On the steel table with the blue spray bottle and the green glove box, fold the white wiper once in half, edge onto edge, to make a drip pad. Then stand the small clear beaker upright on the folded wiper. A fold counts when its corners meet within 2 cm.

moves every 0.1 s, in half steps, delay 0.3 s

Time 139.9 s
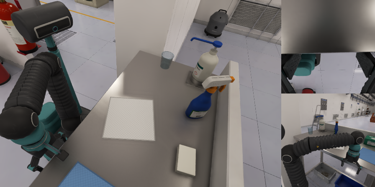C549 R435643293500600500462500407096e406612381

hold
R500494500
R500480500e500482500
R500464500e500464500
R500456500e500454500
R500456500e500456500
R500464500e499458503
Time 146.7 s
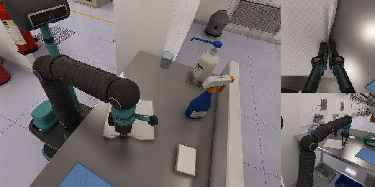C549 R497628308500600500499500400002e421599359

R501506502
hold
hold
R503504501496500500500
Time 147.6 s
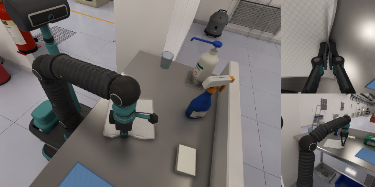C549 R498628309500600496499496400002e420599360

R500490509462500500500
R502490508462500500500
R501486511462500500500
R499484512462500500500
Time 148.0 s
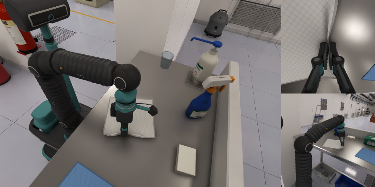C549 R498627311499596473499473404002e415599364

R499478516462500500500
R501474520462500500500
R501474524462500500500
R500476525462500502500
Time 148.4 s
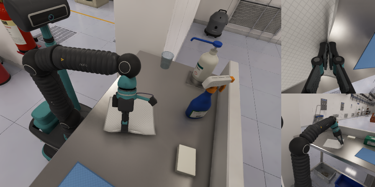C549 R498624313499585447499447415002e408599366

R500476530464500501500
R500474534466500500500
R499472541470500500500
R499470546478500500500
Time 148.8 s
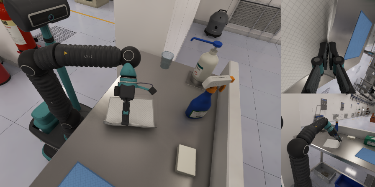C549 R498618318499567426500426433002e404599366

R499472550488500502500
R501476554
R501486558
R501496558
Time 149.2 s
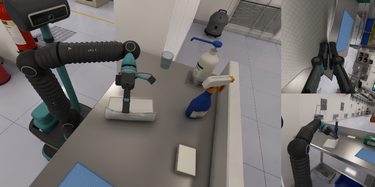C549 R498612327499551414500414449002e404599365

R501510558500500500500
R499522555
R499532550
R501540545498500501500
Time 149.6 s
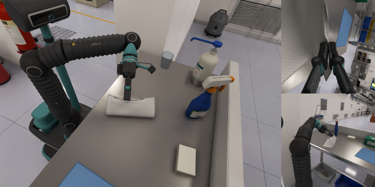C549 R498610340499550414500414450002e407599364

R502548538496500500500
R500550530496502500500
R499542519
R500530509498500501500
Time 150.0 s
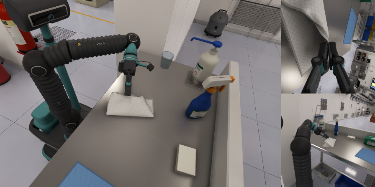C549 R498617350500549413500413451002e409599365

R499516503
hold
hold
hold
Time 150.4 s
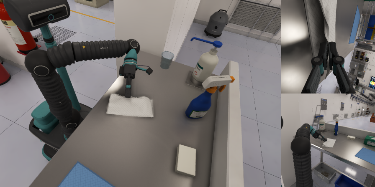C549 R498625354499547412500412453002e411599365

hold
hold
R500500500500500500511
hold
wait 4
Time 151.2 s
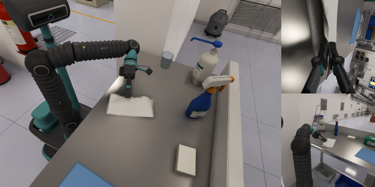C549 R498625354499547412500412453002e411599365

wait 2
R508498498
R519496497500500500504
R529496496
R534496496
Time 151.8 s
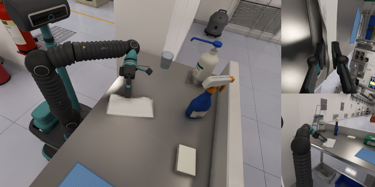C549 R498625354499547412500412453013e411599365

R538496496
R539494498
R539496498
R539496498
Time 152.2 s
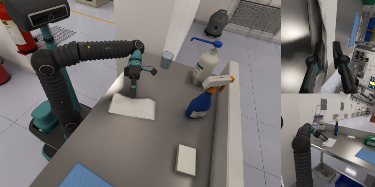C549 R505625353499547412500412453017e415599367

R540496499
R538496500
R529498499
R521500498
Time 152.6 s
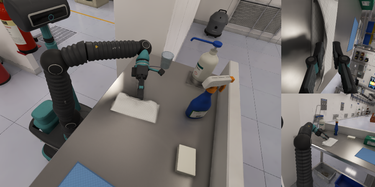C549 R513624353499547412500412453017e423599370

R511498499
R504500500
hold
hold
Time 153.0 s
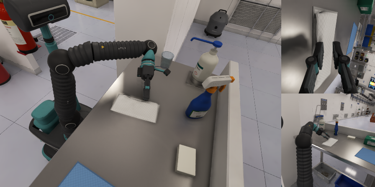C549 R519623352499547412500412453017e428600372

R501496506504498498503
R504494516507498496511
R509488529515496494500
R513484543520492492523
R517478554526490489500
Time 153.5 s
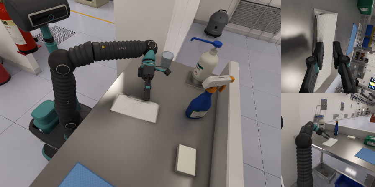C549 R519623353500548412500412452017e429600372

R519478558528490490500
R513484538521494493500
hold
hold
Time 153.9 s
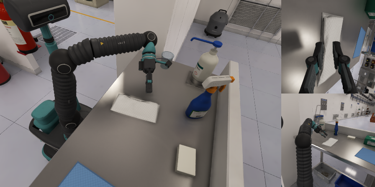C549 R522620362507559420498420440017e430601373

hold
hold
hold
R501498506502498499500
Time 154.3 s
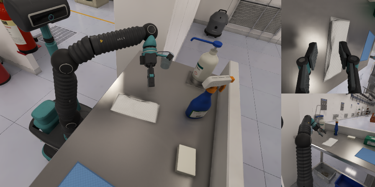C549 R524618367511566426497426433040e431601374

R504494516507496496511
R509488529514494493500
R515484542520492492522
R520478555527492491500
R520476564532490488532
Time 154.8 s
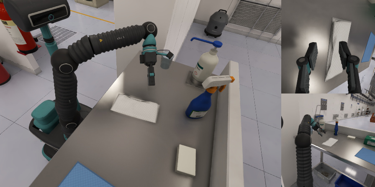C549 R524617369513569429497428430040e430601374

R521472570534488487500
R523472574534488487512
R528478576534488487500
R525480575534488487515
